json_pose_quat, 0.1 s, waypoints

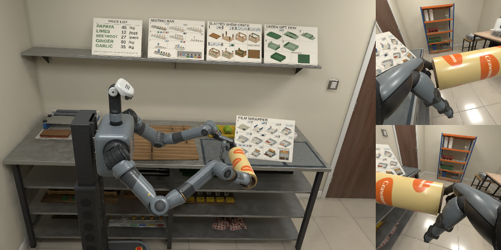R 724 -122 163, 16 50 -85, 99 -12 12, 67, tips 17 -13 122, 28 98 126, 6 44 75, -13 40 67. L 720 166 163, 14 -51 -85, -99 -11 -9, 73, tips 17 13 122, 29 -107 123, 6 -44 75, -13 -40 67. Base. Camera 284 -1421 1131, 9 90 -43, 100 -7 6
{"right": {"position": [0.724, -0.122, 0.163], "rotation": [0.136, -0.708, -0.650, -0.239], "gripper": 0.067, "thumb": [0.017, -0.013, 0.122], "index": [0.028, 0.098, 0.126], "middle": [0.006, 0.044, 0.075], "ring": [-0.013, 0.040, 0.067]}, "left": {"position": [0.720, 0.166, 0.163], "rotation": [0.146, 0.709, -0.650, 0.231], "gripper": 0.073, "thumb": [0.017, 0.013, 0.122], "index": [0.029, -0.107, 0.123], "middle": [0.006, -0.044, 0.075], "ring": [-0.013, -0.040, 0.067]}, "base": [0.000, 0.000, 0.000]}

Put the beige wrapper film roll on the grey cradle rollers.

{"right": {"position": [0.722, -0.120, 0.167], "rotation": [0.132, -0.701, -0.658, -0.240], "gripper": 0.068, "thumb": [0.017, -0.012, 0.122], "index": [0.028, 0.099, 0.125], "ring": [-0.013, 0.041, 0.067]}, "left": {"position": [0.719, 0.162, 0.165], "rotation": [0.139, 0.711, -0.649, 0.233], "index": [0.030, -0.112, 0.121]}, "base": [-0.014, 0.000, 0.000]}
